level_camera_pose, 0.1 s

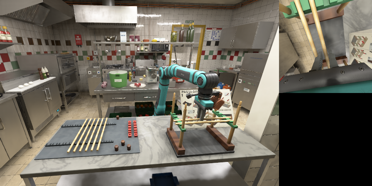R 361 389 652, 0 100 0, -10 0 100, 20. Base. Camera 589, 0 34 94, 100 0 0
R590597413500600500490500600020 B500500500

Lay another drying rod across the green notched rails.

R583585413500600500495500600020
